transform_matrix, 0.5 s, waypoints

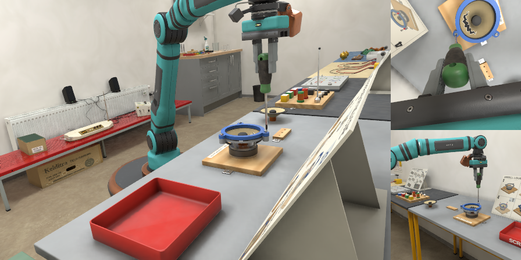R 849 -73 263, 1 0 -100, -100 -9 -1, 31. Camera 1368 -647 346, -80 53 -30, 57 82 -8
matrix: 0.089 -0.996 0.014 0.849 -0.996 -0.089 0.005 -0.073 -0.004 -0.014 -1.000 0.263; gripper: 0.031

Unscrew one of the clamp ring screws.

matrix: 0.597 -0.802 -0.003 0.850 -0.802 -0.597 0.003 -0.074 -0.004 0.001 -1.000 0.266; gripper: 0.022
